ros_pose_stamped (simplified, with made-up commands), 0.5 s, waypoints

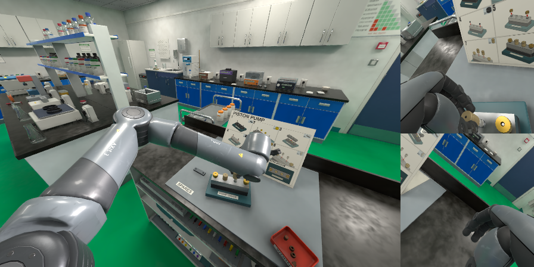R 489 -414 222, 0 1 -100, 97 -22 0, 56, tips 17 11 124, 27 83 125, 6 83 124, -16 83 121. L 564 54 140, -7 -7 -100, -74 -67 10, 13, tips 16 -32 123, 25 -61 125, 6 -63 125, -14 -42 57. Base. Camera 133 36 582, 78 34 -52, 40 -92 0
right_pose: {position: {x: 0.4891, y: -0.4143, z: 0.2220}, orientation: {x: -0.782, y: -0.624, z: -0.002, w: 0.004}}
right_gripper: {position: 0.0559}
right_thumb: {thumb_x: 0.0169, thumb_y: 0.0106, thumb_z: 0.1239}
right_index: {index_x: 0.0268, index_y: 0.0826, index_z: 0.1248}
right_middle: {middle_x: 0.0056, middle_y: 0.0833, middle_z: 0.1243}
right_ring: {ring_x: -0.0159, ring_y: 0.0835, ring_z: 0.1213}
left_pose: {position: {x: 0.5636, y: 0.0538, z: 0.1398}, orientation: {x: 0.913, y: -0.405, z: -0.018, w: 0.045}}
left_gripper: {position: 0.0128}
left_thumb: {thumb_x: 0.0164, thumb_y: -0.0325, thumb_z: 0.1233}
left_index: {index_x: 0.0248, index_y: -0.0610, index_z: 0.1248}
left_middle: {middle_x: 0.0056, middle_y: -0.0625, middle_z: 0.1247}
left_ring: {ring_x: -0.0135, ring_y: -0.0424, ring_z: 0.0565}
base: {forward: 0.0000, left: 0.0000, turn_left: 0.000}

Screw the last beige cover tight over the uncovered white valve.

right_pose: {position: {x: 0.4884, y: -0.4147, z: 0.2218}, orientation: {x: -0.782, y: -0.624, z: -0.003, w: 0.004}}
right_gripper: {position: 0.0558}
right_thumb: {thumb_x: 0.0170, thumb_y: 0.0106, thumb_z: 0.1239}
right_index: {index_x: 0.0270, index_y: 0.0825, index_z: 0.1248}
right_middle: {middle_x: 0.0056, middle_y: 0.0831, middle_z: 0.1242}
right_ring: {ring_x: -0.0161, ring_y: 0.0838, ring_z: 0.1213}
left_pose: {position: {x: 0.5653, y: 0.0515, z: 0.1375}, orientation: {x: 0.913, y: -0.405, z: -0.018, w: 0.045}}
left_gripper: {position: 0.0000}
left_thumb: {thumb_x: 0.0192, thumb_y: -0.0505, thumb_z: 0.1173}
left_index: {index_x: 0.0238, index_y: -0.0511, index_z: 0.1216}
left_middle: {middle_x: 0.0056, middle_y: -0.0545, middle_z: 0.1211}
left_ring: {ring_x: -0.0133, ring_y: -0.0416, ring_z: 0.0570}
